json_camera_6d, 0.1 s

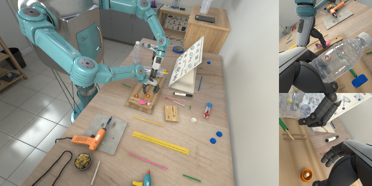R 68 -7 916, -6 69 72, 97 -12 20, 46, tips 15 17 124, 24 78 125, 7 77 125. L 88 -132 983, -20 58 79, 12 -78 61, 22, tips 20 -28 123, 21 -66 125, 4 -63 124. Base. Camera 1471, 7 -69 -72
{"right": {"position": [0.068, -0.007, 0.916], "rotation": [-0.228, -0.713, 0.663, 0.972, -0.125, 0.201], "gripper": 0.046, "thumb": [0.015, 0.017, 0.124], "index": [0.024, 0.078, 0.125], "middle": [0.007, 0.077, 0.125]}, "left": {"position": [0.088, -0.132, 0.983], "rotation": [-0.972, -0.219, -0.087, 0.122, -0.782, 0.611], "gripper": 0.022, "thumb": [0.020, -0.028, 0.123], "index": [0.021, -0.066, 0.125], "middle": [0.004, -0.063, 0.124]}, "base": [0.000, 0.000, 0.000]}

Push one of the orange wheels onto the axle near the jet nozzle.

{"right": {"position": [0.068, -0.007, 0.916], "rotation": [-0.228, -0.713, 0.663, 0.972, -0.124, 0.201], "gripper": 0.046, "thumb": [0.015, 0.016, 0.124], "index": [0.024, 0.077, 0.125], "middle": [0.007, 0.078, 0.125]}, "left": {"position": [0.089, -0.132, 0.983], "rotation": [-0.972, -0.219, -0.086, 0.122, -0.782, 0.611], "gripper": 0.007, "thumb": [0.022, -0.037, 0.121], "index": [0.021, -0.056, 0.123], "middle": [0.004, -0.063, 0.124]}, "base": [0.000, 0.000, 0.000]}
